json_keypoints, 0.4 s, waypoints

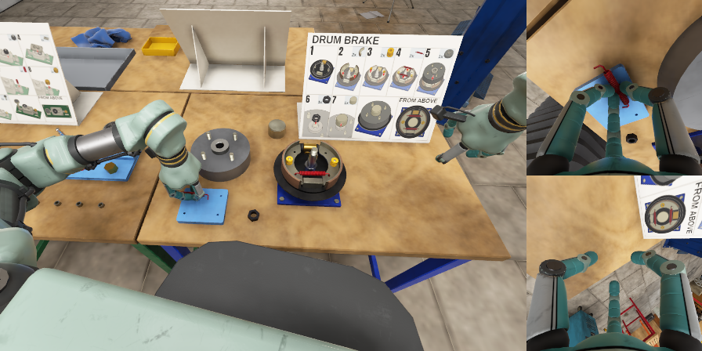R 552 -325 165, 41 -9 -91, 66 -65 36, 56, tips 0 -36 146, 31 18 147, -31 18 147. L 374 273 29, 0 0 -100, 98 18 0, 6, tips 0 18 147, 6 -4 146, -6 -4 146. Base. Head 13 54. Camera 97 16 564, 57 13 -81, 22 -97 0
{"right": {"points": [503.1, -314.6, 273.8, 527.1, -300.3, 151.1, 577.3, -349.8, 178.4], "thumb": [0.0, -35.7, 146.5], "index": [30.9, 18.1, 146.6], "middle": [-30.9, 18.0, 146.7]}, "left": {"points": [374.2, 273.6, 149.1, 386.8, 275.8, 29.0, 361.2, 271.2, 29.1], "thumb": [0.0, 18.0, 146.8], "index": [6.1, -4.4, 146.1], "middle": [-5.9, -4.5, 146.1]}, "base": [0.0, 0.0, 0.000], "head": [0.224, 0.939]}

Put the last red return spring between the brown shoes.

{"right": {"points": [502.8, -314.7, 273.9, 526.9, -300.6, 151.3, 576.8, -349.8, 178.5], "thumb": [0.0, -35.8, 146.4], "index": [31.0, 18.3, 146.6], "middle": [-31.0, 18.2, 146.7]}, "left": {"points": [374.1, 273.3, 153.0, 383.8, 274.9, 33.0, 364.1, 271.4, 33.0], "thumb": [0.0, 7.8, 142.1], "index": [-2.9, 1.6, 140.0], "middle": [3.1, 1.5, 140.0]}}
